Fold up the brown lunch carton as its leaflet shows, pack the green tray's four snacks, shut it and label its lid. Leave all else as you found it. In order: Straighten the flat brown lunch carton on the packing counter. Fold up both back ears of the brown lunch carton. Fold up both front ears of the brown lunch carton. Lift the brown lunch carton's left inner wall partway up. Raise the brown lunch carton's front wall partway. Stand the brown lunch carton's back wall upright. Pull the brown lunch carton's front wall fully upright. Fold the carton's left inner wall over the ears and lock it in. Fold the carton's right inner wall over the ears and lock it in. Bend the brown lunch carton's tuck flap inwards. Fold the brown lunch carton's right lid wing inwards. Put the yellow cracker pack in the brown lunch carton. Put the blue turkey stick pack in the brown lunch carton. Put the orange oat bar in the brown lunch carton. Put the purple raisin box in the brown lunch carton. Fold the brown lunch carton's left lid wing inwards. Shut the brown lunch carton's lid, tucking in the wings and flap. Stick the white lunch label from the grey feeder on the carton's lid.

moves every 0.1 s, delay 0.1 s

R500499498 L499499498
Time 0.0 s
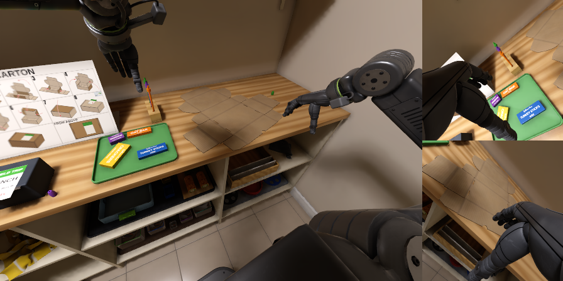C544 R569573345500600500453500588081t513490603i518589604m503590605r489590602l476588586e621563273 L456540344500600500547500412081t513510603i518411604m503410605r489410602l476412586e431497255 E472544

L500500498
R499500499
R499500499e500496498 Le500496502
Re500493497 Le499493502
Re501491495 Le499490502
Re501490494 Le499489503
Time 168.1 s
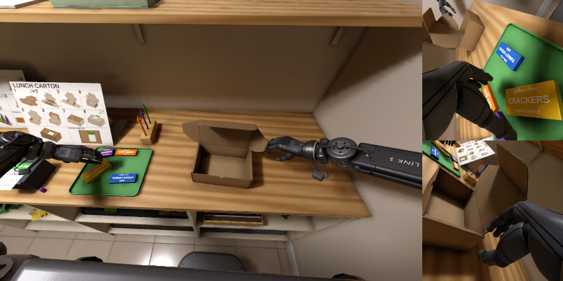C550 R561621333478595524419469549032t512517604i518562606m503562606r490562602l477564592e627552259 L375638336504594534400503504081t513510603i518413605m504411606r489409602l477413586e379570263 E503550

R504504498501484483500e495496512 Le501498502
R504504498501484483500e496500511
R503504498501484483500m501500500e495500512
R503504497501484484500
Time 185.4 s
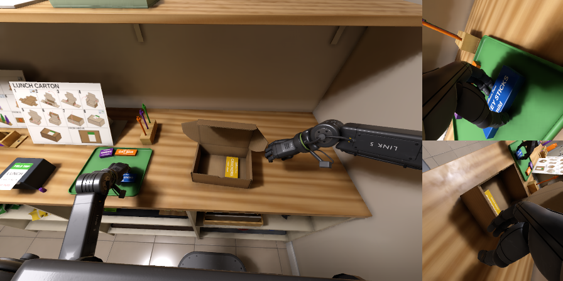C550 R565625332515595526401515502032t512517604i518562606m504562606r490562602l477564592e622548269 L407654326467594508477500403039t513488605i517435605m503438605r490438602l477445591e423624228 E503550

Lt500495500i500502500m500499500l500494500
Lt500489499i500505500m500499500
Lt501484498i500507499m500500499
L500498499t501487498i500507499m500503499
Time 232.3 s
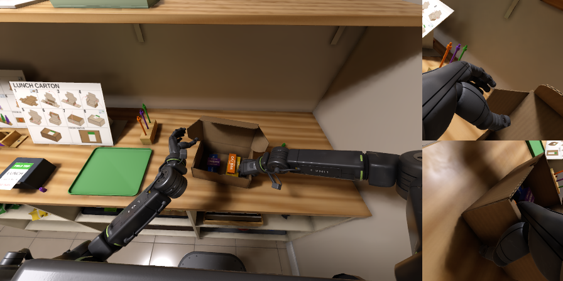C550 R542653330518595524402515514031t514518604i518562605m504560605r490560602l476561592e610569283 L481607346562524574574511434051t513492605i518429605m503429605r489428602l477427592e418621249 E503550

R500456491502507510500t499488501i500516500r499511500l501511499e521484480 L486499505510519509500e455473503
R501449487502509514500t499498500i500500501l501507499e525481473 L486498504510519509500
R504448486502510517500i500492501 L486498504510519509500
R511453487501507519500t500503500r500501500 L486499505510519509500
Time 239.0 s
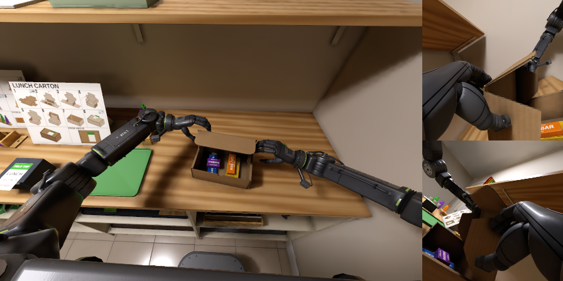C550 R546622331422556528446417516050t513508604i518571605m503570605r489571602l477573592e621581259 L494612348568572484426565482051t513492604i517429605m503429605r490429602l477427592e410593290 E503550

R497509491505500499500 L502509489503500513500t501498501i501502501
R496512489506499498500 L501513487503500513500
R496516487507499498500e498505499 L500517486503500512500
R496519487507500498500 L500519485502501510500i501501500r500502500l500502500
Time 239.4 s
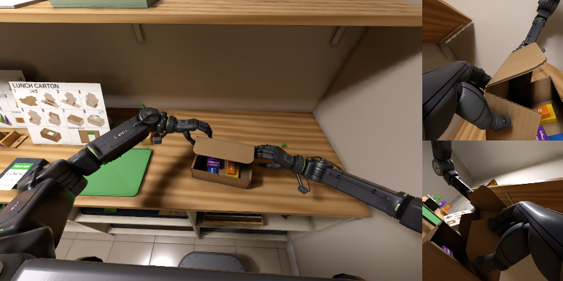C550 R546626328423555532445417509050t513508604i518571605m504570605r489571602l477573592e620583257 L494616345555582487417553484051t513493605i517429606m503429605r490429602l477427592e406589289 E503550

R496520488508500498500i501501501 L499519487502501507500t500492500i500503500m500502500r500505500l500505500
R497520490507500498500 L499519489501500505500
R497519492507500498500i500501501 L499519490501500503500
R497517494506500498500 L499517492t501494499
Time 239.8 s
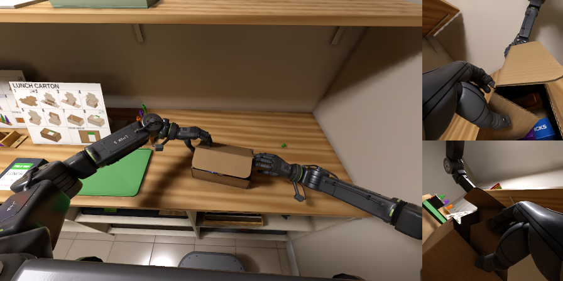C550 R545633325424553537443418502050t513508604i518570606m504570606r489571602l477573592e619586257 L493623341549586489413548485049t512491605i517429606m503431605r490434602l477432592e405590288 E503550

R498514495505500498500 L499514494
R499509497 L499510496i500504500
R499504498i500502499
L500502499
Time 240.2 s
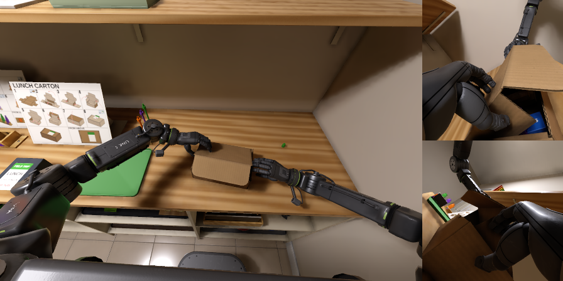C550 R545636324425553539442418499050t513508604i518570606m504570606r489571602l477573592e618588256 L493627340549586489413548486049t512491604i518428606m503431605r490434602l477432592e405591287 E503550

Rm499502499 Lt502495500
hold
Ri500502500 Lt502496500i499503500
R500500499t500498500i500505500m500505500r500502500l500502500 L499499500t502497500i500502500
R508500498t500492500i500512499m500511500r500508500l500505499 L496492503t500499500i500501500
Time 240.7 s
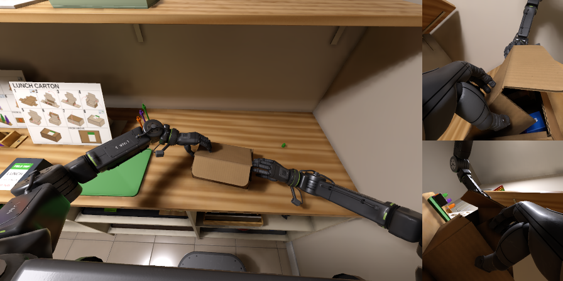C550 R545637324425553539442418499051t513508604i518571605m503571605r489571602l477573592e618588256 L493627340549586489413547486049t512491604i517428606m503431605r490434602l477432592e405591287 E503550

R517498497500500499500t500490500i500515499m500515500r500510500l500506498 L492484507500500499500t500501500i500499500m500499500r500499500
R524493504498500496500i501514499m500509500l500506498 L490477511499500498500t500501500i500499500m500498500r500498500l500498500
R526487514496501493500t500496500i501509499m500502500 L490473513499500497500t500502500i500498500m500497500r500497500l500497500
R523479530493501488500i500499500m500497500l500503499 L493470516499500496500t500503500i500498500m500497500r500497500l500497500
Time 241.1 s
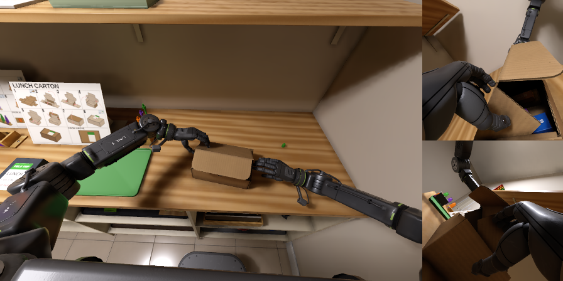C550 R552635325427556538439421501075t512498604i518587604m503584605r489581602l477581589e620585256 L490620343551585488414549485052t512492604i517426606m503430605r490432602l477430592e404589288 E503550

R519473542490501484500i500494501 L494469518499499496500t500507500i500495500m500493500r500493500l500493499
R513469550488502482500 L493470519497496496500t500511500i500489500m500489500r500486500l500488497
R508469552488502482500i500496501 L490474517495492497500t500510500i500491500m500490500r500487500l500489497
R497475548488502482500 L486483512492488498500i500496500
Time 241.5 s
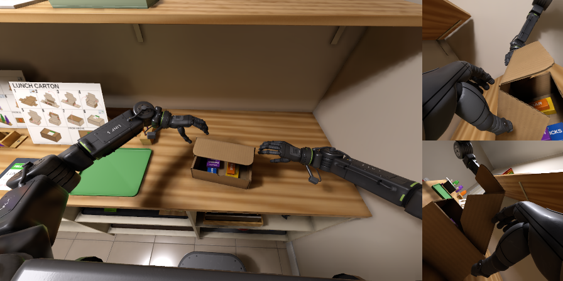C550 R558626341440574530425435511071t512498604i518582605m503581605r489581602l477582589e620576264 L488610350555583487417552480072t512503605i517416606m503419605r489420603l476419589e404585290 E503550

R485482544489502481500 L483491507490484499500i500501500
R468491539489503481500 L481497503489482499500
R456498536489503481500 L480499502489482500500
R448503534488503481500 L481500502489482500500
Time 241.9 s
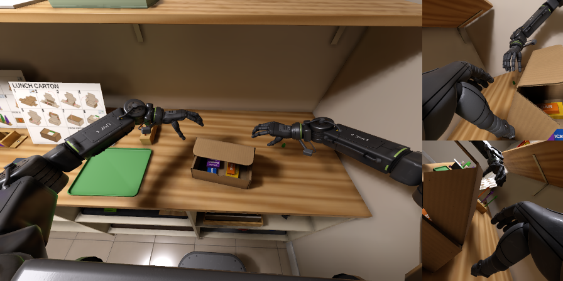C550 R550623356459589520413456521070t512498604i518580605m503581605r489581602l477582589e613568280 L482608352558581488424549457075t512505604i517417606m503417605r489417602l476417589e399582287 E503550

R445505533488502481500e447476556 L483500501489482500500
R444505532488502482500e437475554 L485498499489482500500
R447505530490502483500 L487497497489481500500
R462503520493501488500 L490496494489481501500e485485489
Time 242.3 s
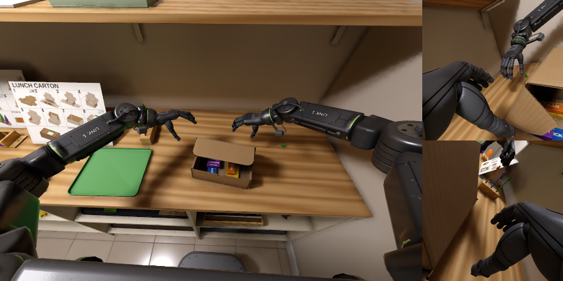C550 R532625367480598506406480528070t512498604i518580605m503581605r489581602l477582589e593560298 L477607352560579491436541435075t512505604i517417606m503417605r489417602l476417589e393578281 E503550

L495496490489483501500e486480492
L502494488491486500500e488464500
L505494488492488500500e491444508
L503495489493489500500e496436511
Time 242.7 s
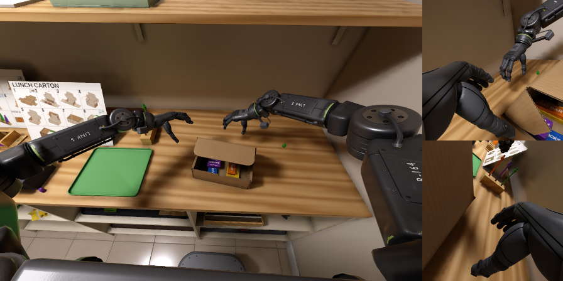C550 R527625370486599503405486528070t512498604i518580605m503581605r489581602l477582589e587558302 L477606349562578493449532420075t512505604i517417606m503417605r489417602l476417589e388566281 E503550

R500500499e497502501 L499496489492488500500e503430512
L498495486490485501500
L497495485489483502500
L497494486491484502500
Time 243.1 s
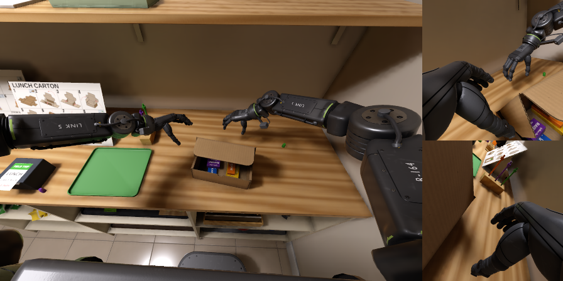C550 R527626370486599503405486528070t512498604i518580605m503581605r489581602l477582589e586558302 L477604345563577495464523409075t512505604i517417606m503417605r489417602l476417589e390541284 E503550

L498495487492486502500e509468501
L499497489494490502500e502487498
L500499493495494501500
L500500496
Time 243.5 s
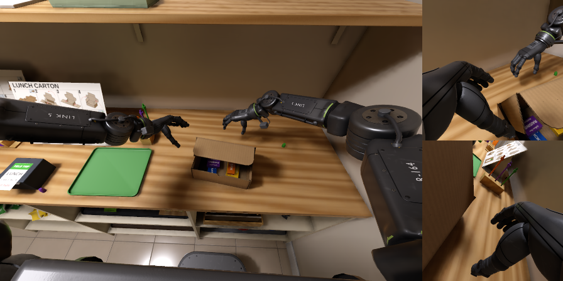C550 R527625370486599503405485528070t512498604i518580605m503581605r489581602l477582589e586559302 L476603342562578497477515404075t512505604i517417606m503417605r489417602l476417589e391533284 E503550

L500500499499500500500
hold
hold
L501499498
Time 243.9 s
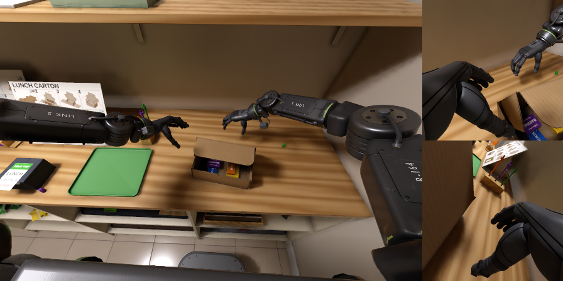C550 R527626370486599503405485528070t512498604i518580605m503581605r489581602l477582589e586559302 L476603342562578497477514404075t512505604i517417606m503417605r489417602l476417589e392533284 E503550

hold
R501499498
R502499498
hold
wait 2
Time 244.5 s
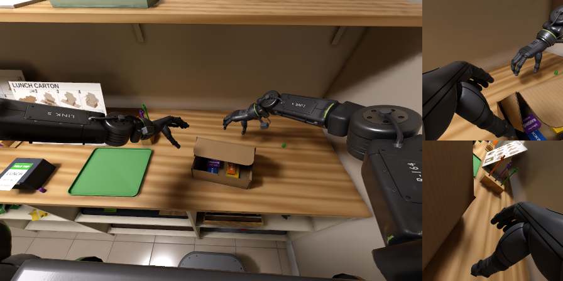C550 R527626370486599503405485528070t512498604i518580605m503581605r489581602l477582589e586558302 L476603342562578497477514404075t512505604i517417606m503417605r489417602l476417589e392533284 E503550

R500505495 L502498500496500501500e506494505
R499511492500500499500 L504497501492499502500e511489508
R499516489 L506496503489499503500e514486510
R499517489 L508496503489500503500e516485511
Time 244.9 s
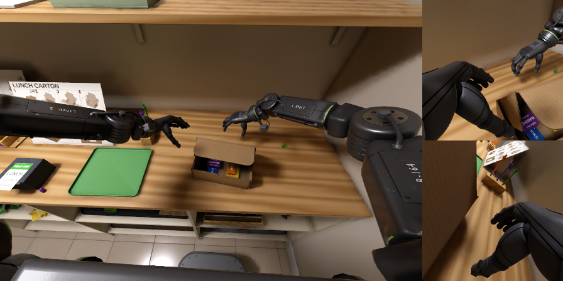C550 R527629368487599503405486528070t512498604i518580605m503581605r489581602l477582589e587560302 L477603342561579491478506403075t512505604i517417606m503417605r489417602l476417589e394530286 E503550

R499516489 L509495502489500503500e518485512
R499516490 L510495501489500503500e519486512
R498516489 L510495502489499503500e515492511
R498517489 L516496500488500502500e514497512
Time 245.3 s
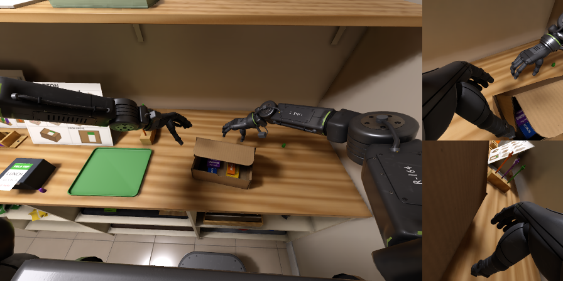C550 R526635365487599503405486528070t512498604i518580605m503581605r489581602l477582589e588562301 L480601343558579481478492403075t512505604i517417606m503417605r489417602l476417589e399525289 E503550

R498517489 L532497495489500502500e522499519
R499517490500501500500 L548498490491500501500e529502524
R499516491 L559499487494500501500e531508527
R500513493 L561501485e528519527
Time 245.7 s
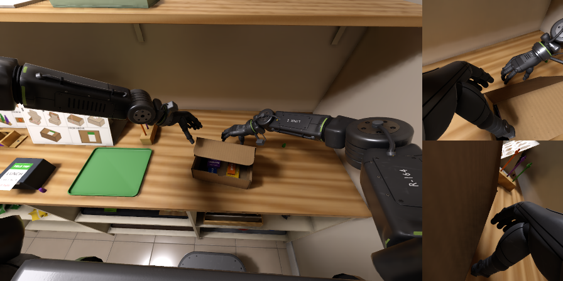C550 R526641361487599503405486529070t512498604i518580605m503581605r489581602l477582589e588565300 L494600341556577471478480404075t512505604i517417606m503417605r489417602l476417589e408525296 E503550

L557504486e524529526
R500503497 L546509488e521530522
L528516492501499499500e516527516
L513520495
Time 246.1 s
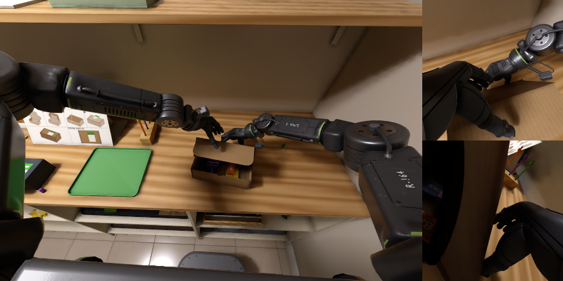C550 R525643361487599503405486529070t512498604i518580605m503581605r489581602l477582589e588567300 L511604337556577470478479405075t512505604i517417606m503417605r489417602l476417589e416535304 E503550

L503519496
L499516496502500499500
L498514495506500499500
L498514495511500498500
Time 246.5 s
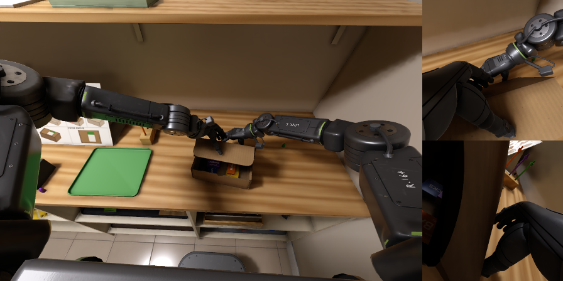C550 R526643361487599503405486529070t512498604i518580605m503581605r489581602l477582589e588566300 L511610336557578473479482404076t513505604i517417606m503417605r489417602l476417589e415541305 E503550

L499515495514500497500
L499516496516500496500t499498500
L499517496515500496500
L499518497515500496500
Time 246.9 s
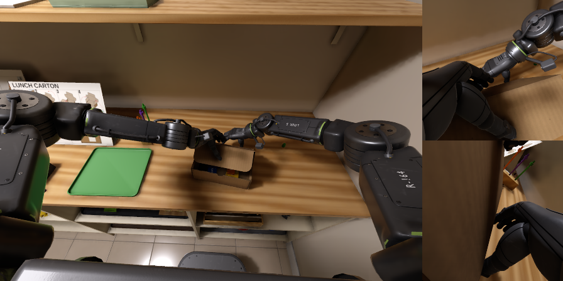C550 R526643361487599503405486529070t512498604i518580605m503581605r489581602l477582589e588567300 L511615336560579486478500402077t514506604i517417606m503417605r489417602l476417589e411556304 E503550

L499519498514500497500
L500521500513500497500t498496501
L500521502511500497500e499532492
L501520503508500498500t497495501e501525494
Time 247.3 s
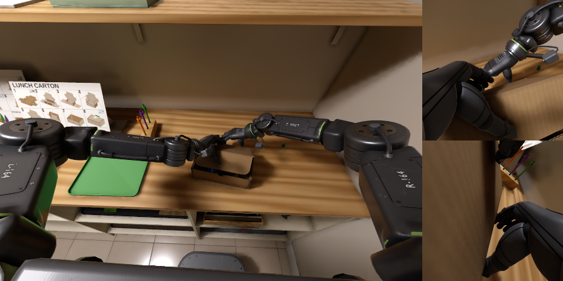C550 R526643361487599503405486529070t512498604i518580605m503581605r489581602l477582589e588567300 L511622336563578498478516404077t514507604i517417606m503417605r489417602l476417589e408569300 E503550

L501515505504500499500e505513499
L502510506500499500500t497494501e505505502
Lt497493501e503501502
Rt502500500
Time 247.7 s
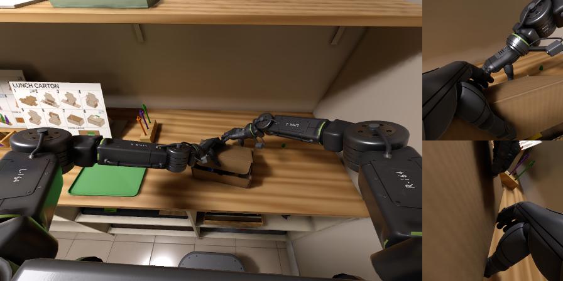C550 R526643361487599503405486529070t511498604i517580605m503581605r489581602l477582589e588567300 L512626338563577500479518404078t513507604i517417606m503417605r489417602l476417589e410572300 E503550

Lt497492502
Rt503500500 L500501501500500500500t497492502
Lt497491502
Rt504501501
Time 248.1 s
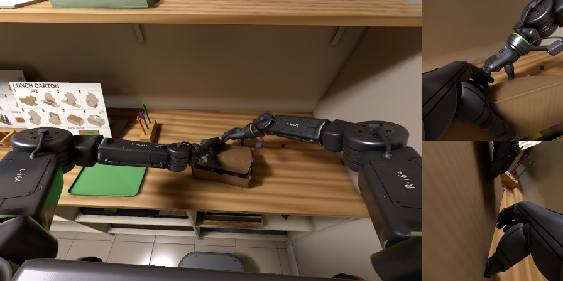C550 R526643361487599503405486529070t511498604i517580605m503581605r489581602l477582589e588567300 L512626338563578500479518404077t513507604i517417606m503417605r489417602l476417589e410572300 E503550

Ri501501500 Lt497491502
Rt505501501 L500502500502500500500t497492502i500499500m500498500r500498500l500498499
Rt505501500 L500505496506500499500
L499508492510500498500
Rt505501500 L499509491510500497500
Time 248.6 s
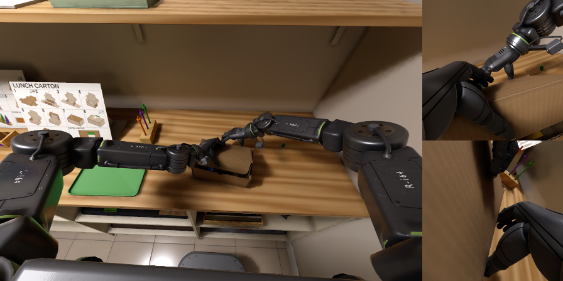C550 R526643361487599503405486529070t512498604i517581605m503581605r489581602l477582589e588567300 L511627337564577505479523405078t511506605i517416606m503416605r489415602l476416588e408575298 E503550

Rt505501500 L499508491508500497500t499492502
L499507492505500498500t500493501
L499506492t500494501
L499506493t501495501
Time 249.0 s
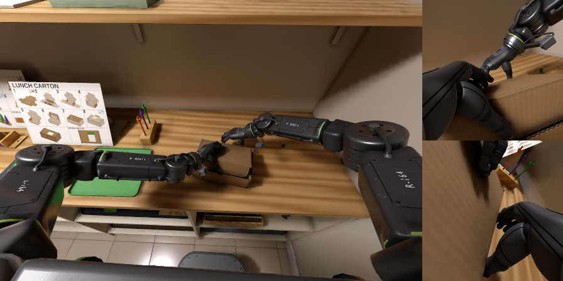C550 R526643361487599503405486529070t513499604i518581605m503581605r489581602l477582589e588567300 L511629334565575510479531407076t510504604i517416606m503415605r489414602l476416588e407581294 E503550

L499505494498499501500t502496501i500501500m500501500l500502501
Ri501500499 L500506493495498505500t502489502i500506501m500504500l500504502
Rt503500501 L501506492491497509500t502488502r500503501l500501500
Ri499500500 L502507492487498512500t501496501i500501500m500502500r499503501
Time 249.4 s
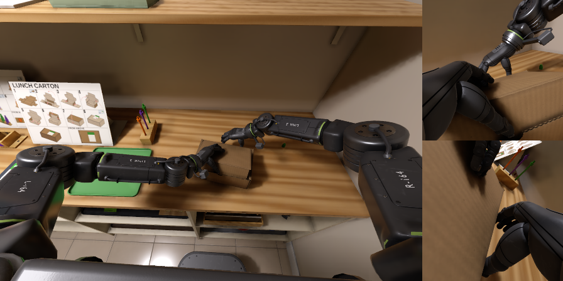C550 R526643361487599503405486529070t515498604i518580605m503581605r489581602l477582589e588567300 L511631332561579508479526406070t512501606i517420606m503416605r490411601l477416588e408580296 E503550

Rt501500500i499500500 L502506494484498513500i500500499m500504501l500501501e517470523
Rt501501500 L502505496484499512500t501497501i500499500r499503501l499502501
Rt500501500 L501505497486499510500t501498500
L500505498490500507500t500499500i500499500m500503500l500499500
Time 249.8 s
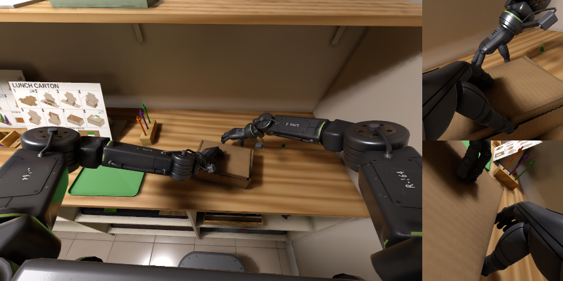C550 R525643361487599503405486529070t515498605i517580605m503581605r489581602l477582589e588567300 L511633330550587495478507403069t512500606i517419606m504416606r491409601l477419589e413570303 E503550

Rt499500500 L500506498494500505500t500501500i500499500m499500500r499504501l500497499
Rt498500500 L500505499t500507498i500496499m500497499r499507501
L500505498r498509502
Lt500505499r498510502
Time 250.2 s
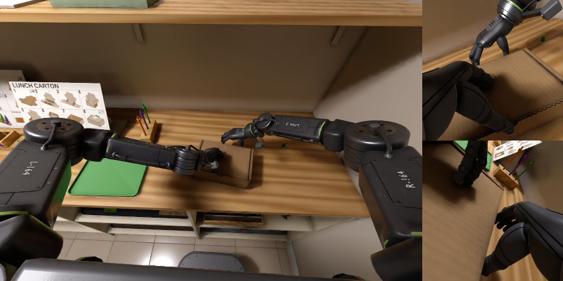C550 R526643361487599503405486529070t513498605i517580605m503581605r489581602l477582589e588567300 L511634331546588491478502402074t513503605i517417606m504416605r492408600l477416588e415569304 E503550

Lr497511503
Lr497512503
Lr497514503
Lr497515503
R500497500t499503500i500494501m500495501r500496500l500497501 L500499497t500497500i500504500m500505501r497512502l500501501
R501490504t499509500i500489501m500490501r500490500l500492503 L500486497t500491500i500509500m500510501r498515502l500506503
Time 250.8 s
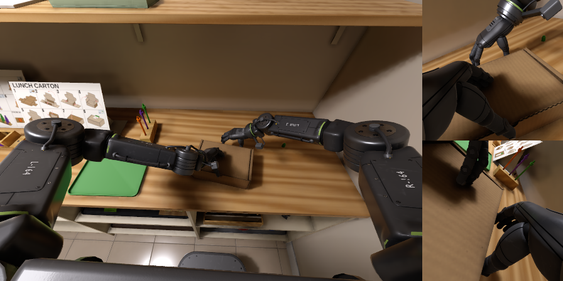C550 R526643361487599503405486529070t513498605i517580605m503581605r489581602l477582589e588567300 L511634331546589492478502402078t512506605i517416605m504415605r492410600l477416588e415569304 E503550

R501480507t500511500i500487500m500488500r500488500l500490502 L499473497498500499500t500489500i500512500m500513500r498516501l500509504e495479502
R501469508t500510500i500490500m500489500r500489500l500491501 L494461498499501497500t500490500i500511500m500512500r500513500l500511503e488474498
R502461505t500503500i500497500m500495500r500495500 L486461496501502493500t500490500i500511500m500512500r500512500l500512502e477477490
R503455500500500499500t500503500i500498500m500497500r500497500l500497500 L474472493503503487500t500489500i500511500m500511500r500512500l500512500e459496474
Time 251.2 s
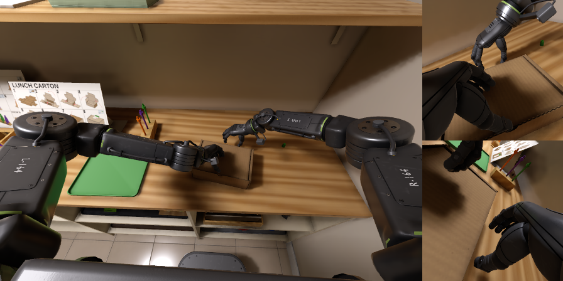C550 R526636363487599503405486529045t513509605i517567605m503568605r489568602l477570592e589561300 L510625330547588490478501402053t513494605i517429606m504429605r490428602l477427592e411561303 E503550

R507456492499500498500t500503500 L464485490505504482500t500490500i500504500m500505500r500505500l500505500e448510460
R516466479498500497500 L457495489506505479500t500492500i500505500m500504500r500505500l500503500
R525479466497500496500t500505499i500496499m500497499r500499500l500499500 L455500488507505478500t500494499i500506499m500503499l500502500
R532490458496501495500t500501500i501500500m501500500 L454503488507504478500t500501500i500501500m500501500r499500500l500499500
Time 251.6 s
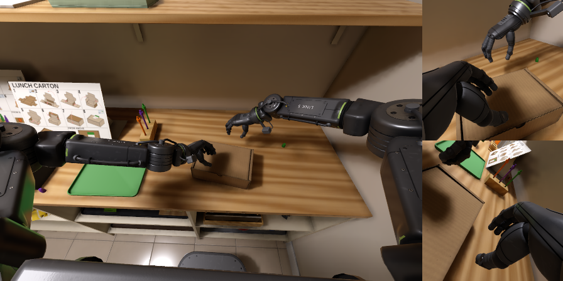C550 R530622360489599502405489529041t513512605i517566605m503566605r489567602l477568592e597549297 L498619327565576493475512404034t513483605i517437606m504438605r490437602l477435592e393567287 E503550

R534497456495501494500 L456504488507502480500t501493498i500504499m500502499r500501500l500502500
R530500462495500495500t500499500i500502500m500501500 L460504488507501483500t500501500i500499500m499500500
R524501468496500496500 L466504490506500487500t500499500
R520501473497500496500e518497483 L470505491506500489500t500502501
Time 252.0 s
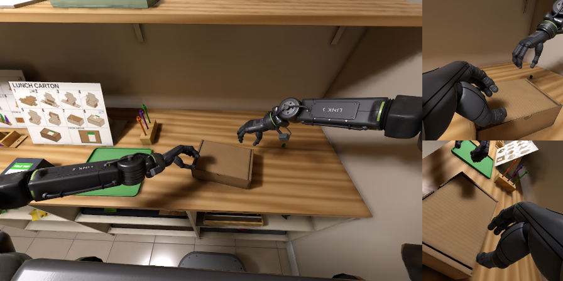C550 R541621346495600498405496531040t513513605i518566605m504566605r489566602l477568592e606543289 L484619324581559496477526406028t513480604i517440605m503439605r490439602l477437592e382578265 E503550

R516501479497500497500e515501486 L469505492506499488500
R510500487498500498500 L464505491507497487500
L458505489508495485500
L451505487510493484500e520539430
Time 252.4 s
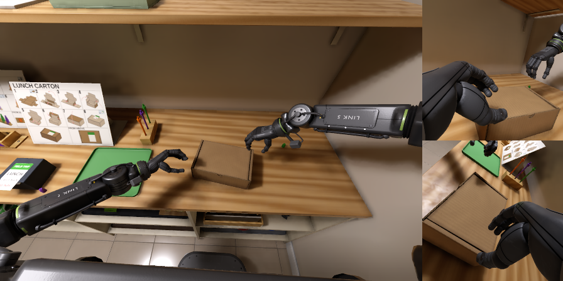C550 R546621340498600495405500531040t513513604i518566605m503566605r489566602l477568592e610543285 L474620321588547501482536408030t513482605i517439605m503439605r490439602l477437592e384591243 E503550

L445506486512491484500e526535433
L441506484513488485500e530530439
L441506483513486486500e531523446
L441505482513484488500e531519454
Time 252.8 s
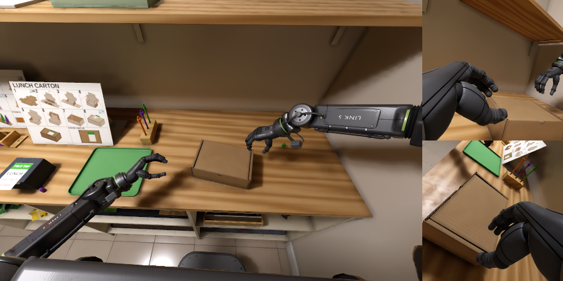C550 R546621340499600495405500531040t513513604i518566605m503566605r489566602l477568592e610543285 L455620318594529517500551414030t513482605i517439605m503439605r490439602l477437592e393602222 E503550

L441505482513483491500e530516462
L440504482512482494500e528513467
L441504482512481497500e526510472
L441504482511480499500e524508477
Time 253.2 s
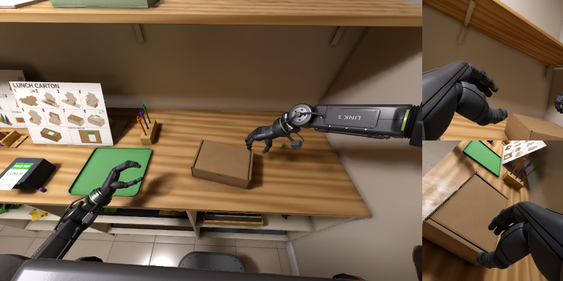C550 R546621340499600495405500531040t513513604i518566605m503566605r489566602l477568592e610543286 L434621313591515539522562425030t513482605i517439605m503439605r490439602l477437592e402606209 E503550

L442504482510479502500
L443503482508479505500
L444503482507479507500
L445502483506480509500
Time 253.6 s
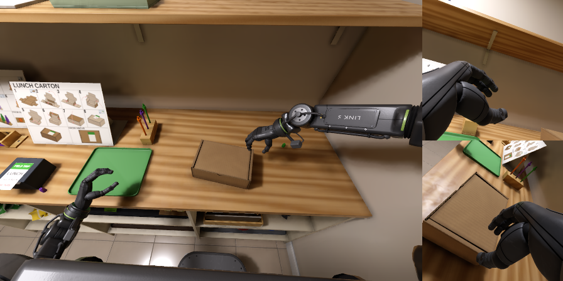C550 R546621340499600495405500531040t513513604i518566605m503566605r489566602l477568592e610543286 L414621308578512561536571440030t513482605i517439605m503439605r490439602l477437592e408607203 E503550

L447502483505481511500
L448501484503481514500
L449501484502482515500
L450501485501483516500
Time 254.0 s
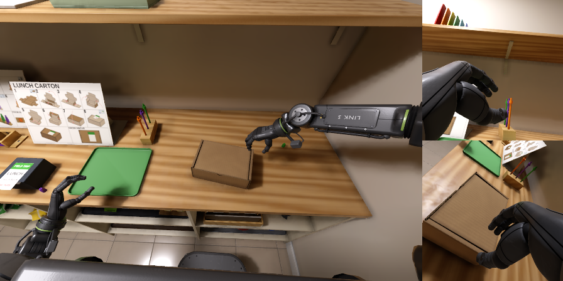C550 R546621340499600495405500531040t513513604i518566605m503566605r489566602l477568592e610543286 L394622303560518578538580453030t513482605i517439605m503439605r490439602l477437592e410607201 E503550

L451501486500484517500
L452501486498485518500e496498501
L452501486497486519500
L453500486496488519500
